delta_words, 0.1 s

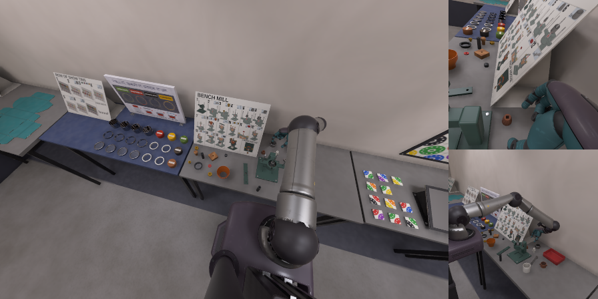R 338 785 525, -32 90 -31, -78 -7 62, 34, tips 15 13 124, 15 81 125, 6 44 74, -10 40 66, -22 39 59. Base. Camera 1715, 0 85 52, 100 0 0

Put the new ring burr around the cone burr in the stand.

R right 19 down 34 away 44 tipaway 1 cw 13 close 1i500500500m500500500r500500500l500500500
